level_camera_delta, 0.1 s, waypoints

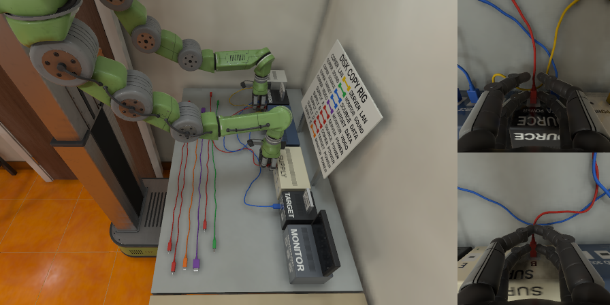R 170 830 622, -5 100 0, -1 0 100, 0, tips 19 -4 146, 18 5 148, -18 9 145, -18 -12 146. L 163 829 985, 1 100 0, -1 0 100, 9, tips 19 12 147, 18 -13 146, -18 -13 147, -18 13 147. Base. Camera 1677, 2 77 63, 100 -2 0

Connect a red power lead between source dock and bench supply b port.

R502501500501498501501t500533475i500452457m500456465r500546465 L500499499500500500491t500495500i500505500m500504500r500499500 B500500500
